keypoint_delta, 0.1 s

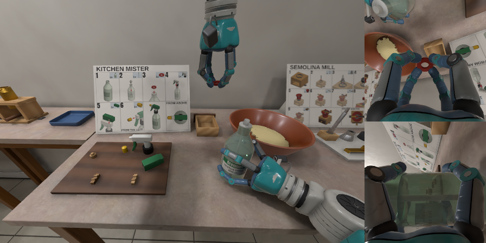R 133 261 250, -69 2 72, -51 70 -50, 76, tips 0 -47 121, 43 0 122, 0 43 122, -43 0 121. L 91 75 329, 12 99 11, -92 16 -37, 21, tips 0 17 122, 18 0 122, 0 -17 122, -17 0 122. Base. Head 26 31. Camera 329, 0 52 86, 100 0 0

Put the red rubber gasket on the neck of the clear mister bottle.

R500500500492511493507490508t500539488i449500474m500450475r551500475 L533499457497497486470507474t500491495i487501494m500513494r514501493 B500500500 E499500
